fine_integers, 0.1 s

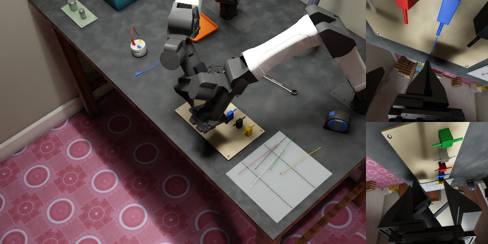R 440 -7 893, 0 59 -81, -100 0 0, 75. L 486 68 845, 47 -17 -86, 0 98 -20, 1. Camera 947 675 1933, -32 -50 -81, -77 63 -9
43957,-721,89299,-18595,18630,6104,7500,48647,6784,84463,-723,26354,-2641,71

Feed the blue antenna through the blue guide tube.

43929,-710,89298,-18601,18628,6106,7500,48646,6784,84462,-731,26354,-2661,51
